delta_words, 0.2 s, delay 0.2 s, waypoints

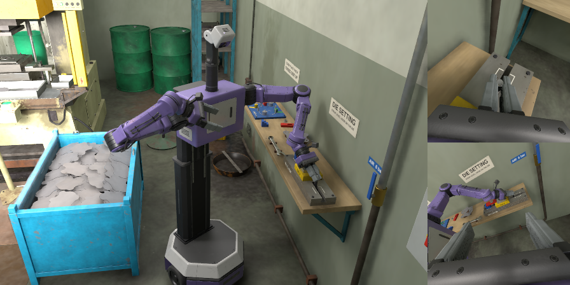R 19 603 1331, 86 44 28, 14 31 -94, 94. L 494 934 1411, 40 59 -70, -87 1 -49, 11. Base. Camera 1018, 1 47 88, 100 -1 0

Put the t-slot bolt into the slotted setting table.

R left 1 L left 3 away 22 tipaway 0 open 12 B500500500
